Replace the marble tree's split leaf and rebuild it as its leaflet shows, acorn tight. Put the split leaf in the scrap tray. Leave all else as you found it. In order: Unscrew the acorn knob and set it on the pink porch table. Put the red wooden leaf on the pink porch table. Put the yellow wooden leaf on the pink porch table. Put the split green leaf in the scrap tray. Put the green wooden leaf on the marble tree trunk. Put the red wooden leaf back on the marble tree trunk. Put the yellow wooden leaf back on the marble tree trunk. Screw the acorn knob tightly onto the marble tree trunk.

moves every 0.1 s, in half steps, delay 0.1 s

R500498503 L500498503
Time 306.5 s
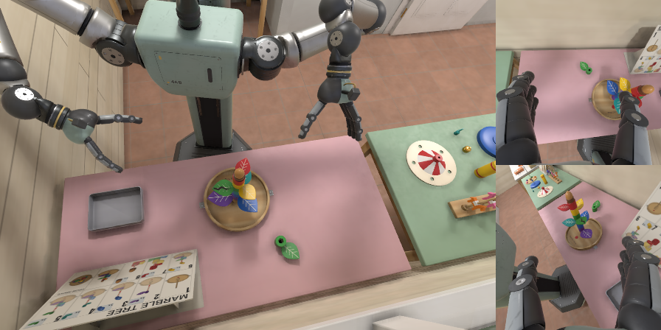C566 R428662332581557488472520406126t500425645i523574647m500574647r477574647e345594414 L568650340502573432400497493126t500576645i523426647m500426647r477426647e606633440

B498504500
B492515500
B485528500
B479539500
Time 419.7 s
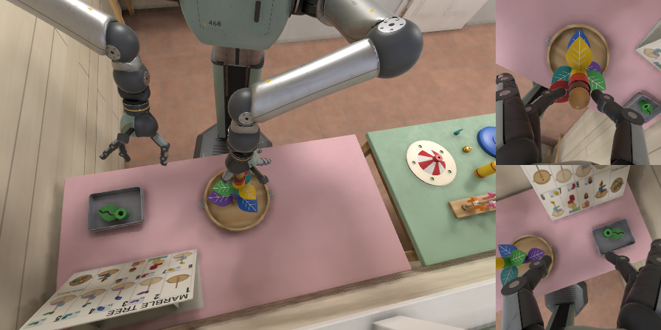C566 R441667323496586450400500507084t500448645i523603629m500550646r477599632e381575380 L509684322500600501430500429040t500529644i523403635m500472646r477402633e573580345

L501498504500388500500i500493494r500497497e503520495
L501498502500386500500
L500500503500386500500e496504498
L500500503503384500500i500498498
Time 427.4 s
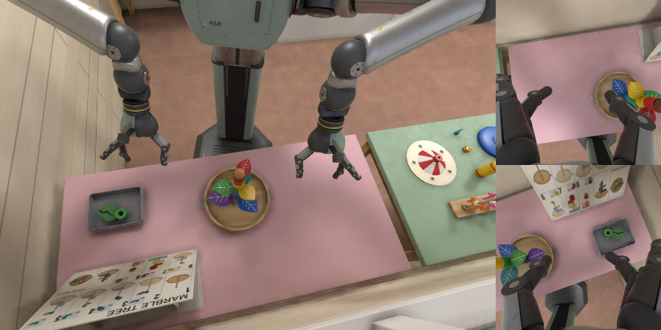C566 R442667323496586450400500507084t500448645i523603629m500550646r477599632e381575380 L563664316505588453400506501083t500552645i523399631m500450647r477402634e622573376

hold
hold
hold
hold
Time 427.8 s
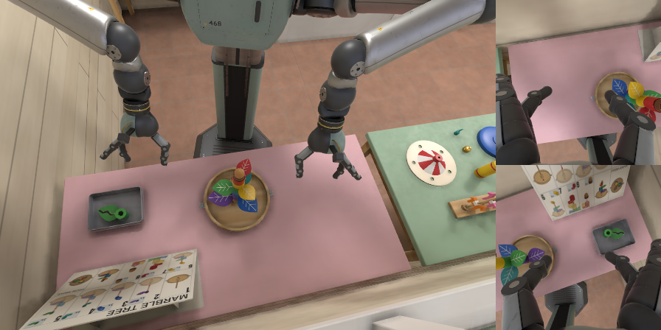C566 R442667323496586450400500507084t500448645i523603629m500550646r477599632e381575380 L563664316505588453400506501083t500552645i523399631m500450647r477402634e622572376

hold
hold
hold
hold
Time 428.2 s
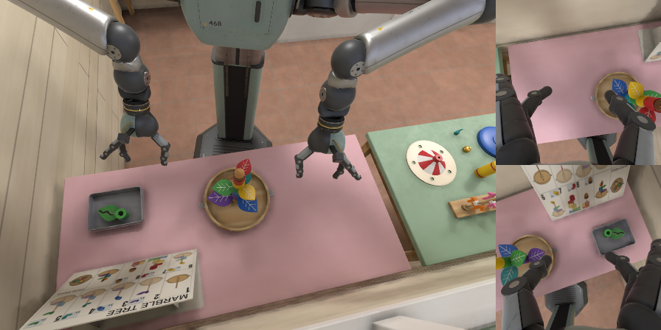C566 R442667323496586450400500507084t500448645i523603629m500550646r477599632e381575380 L563664316505588453400506501083t500552645i523399631m500450647r477402634e622572376

done
